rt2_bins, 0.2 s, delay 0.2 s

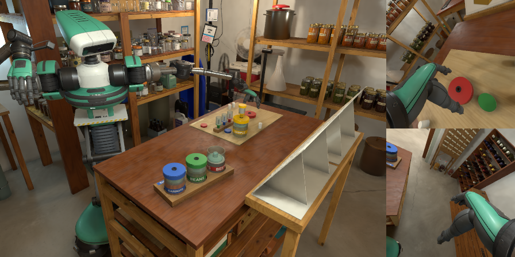R 375 -211 358, 0 0 -100, 100 0 0, 96, tips 15 -12 123, 21 106 124, 4 106 125, -13 107 122, -28 104 102. L 97 910 68, 1 1 -100, -7 -100 -1, 96, tips 15 10 124, 24 -102 126, 6 -104 125, -10 -40 66, -21 -39 60. Base. Camera 1440 76 686, -85 28 -45, 31 95 0

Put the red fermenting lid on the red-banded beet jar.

0 128 128 128 128 128 128 0 128 128 128 128 128 128 128 128 128 128 128 128 128 128 128 128 128 122 128 128 128 0 128 128 128 128 128 128 128 128 128 128 128 128 128 128 128 128 128 128
